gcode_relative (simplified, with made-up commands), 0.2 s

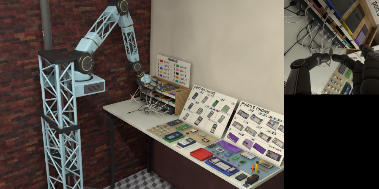R 718 105 200, 55 -6 -83, 57 -70 43, 4, tips 0 -17 159, 30 94 176, 0 10 161, -30 95 177. Camera -784 -1840 1063, 55 76 -34, 81 -58 1

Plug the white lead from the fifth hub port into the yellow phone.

G91 G1 X30.5 Y-0.2 Z-8.9 A10.3 B-0.9 C-12.5 S0.0
